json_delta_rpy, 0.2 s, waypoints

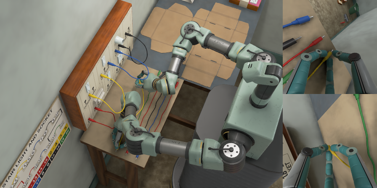R 571 -127 65, 73 -27 -63, -30 70 -65, 8, tips 0 -13 147, 11 4 144, -10 3 143. L 525 225 19, -3 72 -70, -2 70 72, 16, tips 0 16 146, 14 -8 145, -13 -8 145. Base. Camera 155 766 1660, 20 -45 -87, -91 -41 0

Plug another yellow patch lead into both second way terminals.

{"right": {"position": {"x": -0.1, "y": 0.0, "z": 0.1}, "rotation": {"roll": -0.1, "pitch": 0.1, "yaw": -0.2}, "grip": 0.00, "thumb": {"thumb_x": 0.0, "thumb_y": 0.1, "thumb_z": 0.0}, "index": {"index_x": -9.5, "index_y": -0.4, "index_z": -4.4}, "middle": {"middle_x": 8.0, "middle_y": -0.3, "middle_z": -3.5}}, "left": {"position": {"x": -0.2, "y": -0.2, "z": -4.2}, "rotation": {"roll": 0.0, "pitch": -0.1, "yaw": -0.1}, "grip": 0.15, "thumb": {"thumb_x": 0.0, "thumb_y": 2.9, "thumb_z": 1.0}, "index": {"index_x": 1.6, "index_y": -0.6, "index_z": 1.0}, "middle": {"middle_x": -2.6, "middle_y": -1.6, "middle_z": 1.3}}, "base": {"forward": -0.1, "left": 0.0, "turn_left": 0.0}}
